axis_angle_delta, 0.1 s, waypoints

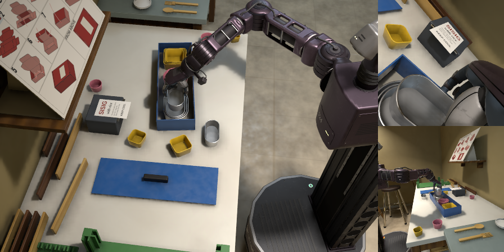R 546 -274 104, -1 -1 -100, 99 -11 -1, 37, tips 13 5 105, 13 72 105, 5 37 53, -9 36 47, -18 35 43. Base. Camera 636 701 1196, -9 -60 -79, -99 14 0

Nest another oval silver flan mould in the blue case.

position: 0.0 0.0 -0.8; rotation: 0.51 -0.12 0.85 0.7; gripper: 2.3; thumb: 0.1 2.1 -0.2; index: 0.1 -2.0 -0.3; middle: 0.0 0.0 0.0; ring: 0.0 0.0 0.0; little: 0.1 -0.1 0.1
base: 0.0 0.0 0.0
